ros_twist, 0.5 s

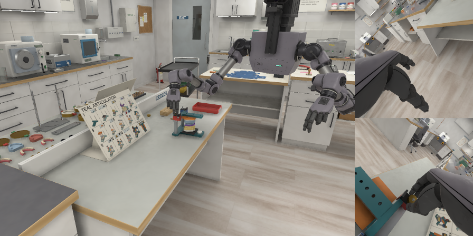R 610 -335 157, 1 1 -100, 82 57 2, 21, tips 15 28 125, 22 63 126, 5 64 126, -11 40 66, -27 37 60. L 470 360 214, 0 0 -100, -98 17 0, 96, tips 15 10 124, 26 -103 125, 5 -104 125, -11 -40 66, -27 -37 59. Base. Camera 1635 516 650, -72 -59 -37, -64 77 0

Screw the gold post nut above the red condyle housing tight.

right_twist: {linear: {x: 0.003, y: -0.001, z: -0.001}, angular: {x: 0.00, y: 0.00, z: -1.02}}
right_gripper: {position: 0.000}
right_thumb: {thumb_x: 0.008, thumb_y: 0.051, thumb_z: -0.025}
right_index: {index_x: -0.003, index_y: -0.027, index_z: -0.011}
right_middle: {middle_x: 0.000, middle_y: -0.026, middle_z: -0.014}
right_ring: {ring_x: 0.000, ring_y: 0.000, ring_z: -0.008}
right_little: {little_x: 0.001, little_y: 0.000, little_z: -0.006}
left_twist: {linear: {x: 0.000, y: 0.000, z: 0.000}, angular: {x: 0.00, y: 0.00, z: 0.00}}
left_gripper: {position: 0.096}
left_thumb: {thumb_x: 0.000, thumb_y: 0.000, thumb_z: 0.000}
left_index: {index_x: 0.000, index_y: 0.000, index_z: 0.000}
left_middle: {middle_x: 0.000, middle_y: 0.000, middle_z: 0.000}
left_ring: {ring_x: 0.000, ring_y: 0.000, ring_z: 0.000}
left_little: {little_x: 0.000, little_y: 0.000, little_z: 0.000}
cmd_vel: {linear: {x: 0.000, y: 0.000}, angular: {z: 0.000}}
